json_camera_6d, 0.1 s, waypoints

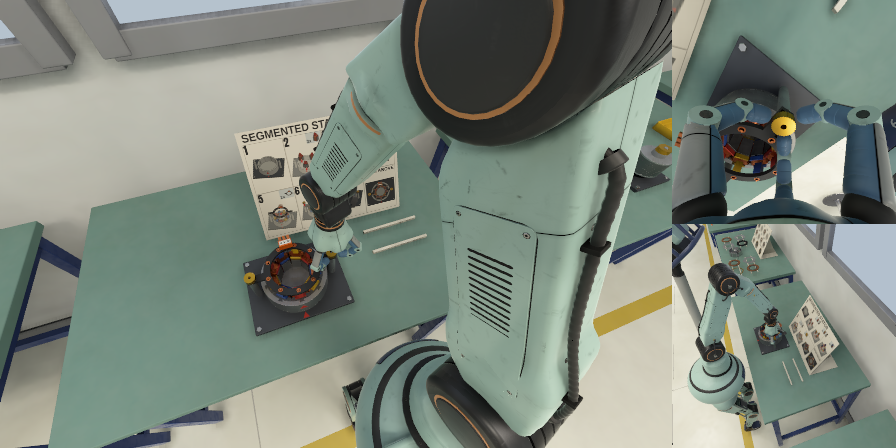R -11 75 674, 1 55 83, 46 74 -49, 31, tips 0 -24 132, 20 12 132, -20 12 132. Base. Camera 698, 0 -56 -83
{"arm": {"position": [-0.011, 0.075, 0.674], "rotation": [0.886, -0.391, 0.249, 0.464, 0.737, -0.492], "gripper": 0.031, "thumb": [0.000, -0.024, 0.132], "index": [0.020, 0.012, 0.132], "middle": [-0.020, 0.012, 0.132]}, "base": [0.000, 0.000, 0.000]}

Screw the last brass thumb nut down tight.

{"arm": {"position": [-0.011, 0.075, 0.675], "rotation": [0.884, -0.393, 0.252, 0.467, 0.735, -0.491], "gripper": 0.031, "thumb": [0.000, -0.023, 0.132], "index": [0.020, 0.012, 0.132], "middle": [-0.020, 0.011, 0.132]}, "base": [0.000, 0.000, 0.001]}
